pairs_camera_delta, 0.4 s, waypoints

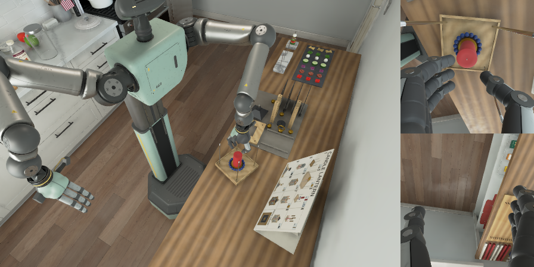R -452 222 826, 6 61 79, 97 16 -20, 126, tips 0 -75 145, 23 74 147, 0 74 147, -23 74 147. L 192 68 1187, 5 59 81, 64 60 -47, 38, tips 0 29 145, 23 -26 146, 0 -27 146, -23 -26 146. Base. Camera 1188, -6 -60 -80

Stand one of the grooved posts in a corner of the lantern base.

R: position x=+0 y=+0 z=+1 rotation rx=+0.1 ry=+0.0 rz=+0.0 middle middle_x=+0 middle_y=+0 middle_z=+0 ring ring_x=+0 ring_y=+0 ring_z=+0 | L: position x=-5 y=-50 z=-66 rotation rx=+0.2 ry=-0.2 rz=+0.1 grip=-12 thumb thumb_x=+0 thumb_y=-12 thumb_z=-2 index index_x=+0 index_y=+6 index_z=-1 middle middle_x=+0 middle_y=+6 middle_z=-1 ring ring_x=+0 ring_y=+6 ring_z=-1 | base forward=+0 left=+0 turn_left=+0.0
